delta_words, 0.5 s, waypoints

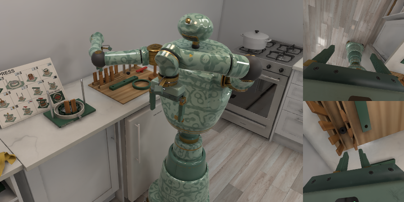R -345 736 1623, -1 100 0, 65 0 -76, 32. L 63 515 770, 0 100 0, -79 0 61, 110. Base. Camera 894, 1 52 85, 100 -2 0

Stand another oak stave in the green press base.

R right 68 down 15 away 65 ccw 7 L right 0 B500500500
